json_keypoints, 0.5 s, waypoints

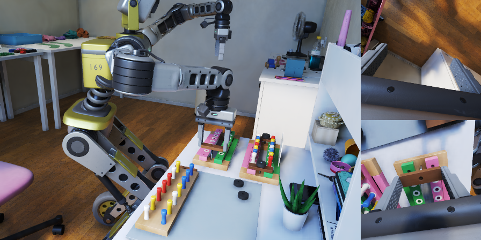R 338 -326 72, 0 0 -100, -93 36 0, 67. L 416 209 272, 0 0 -100, 0 100 0, 110. Base. Camera 199 -1128 448, 4 94 -35, 100 -2 5
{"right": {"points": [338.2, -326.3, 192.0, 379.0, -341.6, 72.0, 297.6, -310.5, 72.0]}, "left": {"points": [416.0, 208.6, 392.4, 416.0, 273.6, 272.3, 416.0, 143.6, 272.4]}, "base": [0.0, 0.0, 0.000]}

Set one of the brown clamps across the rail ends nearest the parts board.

{"right": {"points": [338.0, -327.1, 183.8, 374.2, -340.7, 63.9, 302.2, -313.2, 63.8]}, "left": {"points": [416.0, 208.6, 392.4, 415.9, 273.5, 272.4, 416.0, 143.5, 272.4]}}
